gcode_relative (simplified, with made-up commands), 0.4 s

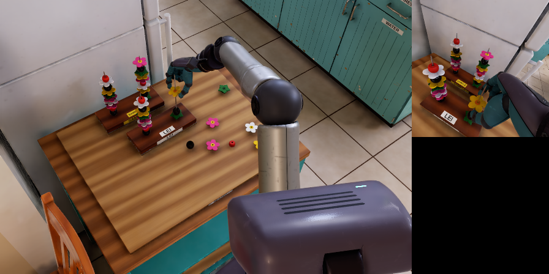R 674 -116 174, -3 37 -93, 98 18 4, 22, tips 15 20 124, 15 71 125, 7 44 66, -10 41 60, -21 41 54. Base. Camera -91 335 1141, 47 -35 -81, -58 -82 2

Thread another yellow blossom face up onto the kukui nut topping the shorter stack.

G91 G1 X0.0 Y0.4 Z-45.4 A0.0 B0.0 C0.0 S7.3
